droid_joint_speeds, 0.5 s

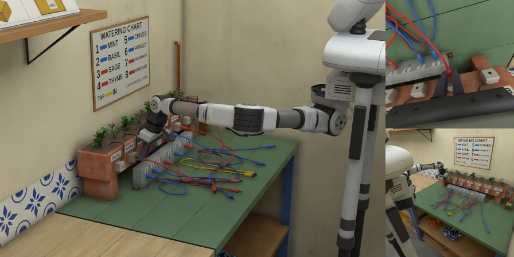R joints -63 100 96 84 -92 -67 -23, 858 211 134, 35 1 -94, -1 100 1, 12. Torso joints 607. Base. Camera -127 1947 928, 39 -86 -33, -91 -41 1

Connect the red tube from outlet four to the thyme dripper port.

[0.10, 0.00, 0.03, -0.16, -0.04, 0.01, 0.07, 1.00, -0.001, -0.001, 0.000, 0.000]
